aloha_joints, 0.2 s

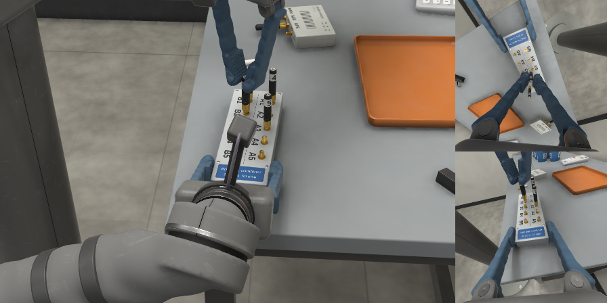R joints 20 23 -24 102 -121 109 -103, 404 -22 24, -28 86 -42, 95 31 0, 69. L joints 90 30 -89 126 -126 110 138, 370 63 107, 1 0 -100, -98 22 -1, 8. Camera 694 -627 604, -35 69 -63, 90 45 -1
[1.563, 0.523, -1.560, 2.201, -2.201, 1.925, 2.405, 0.07, 0.342, 0.408, -0.416, 1.779, -2.115, 1.895, -1.798, 0.56]

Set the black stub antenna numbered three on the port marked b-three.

[1.539, 0.528, -1.577, 2.213, -2.223, 1.911, 2.419, 0.00, 0.344, 0.409, -0.418, 1.779, -2.115, 1.897, -1.799, 0.48]
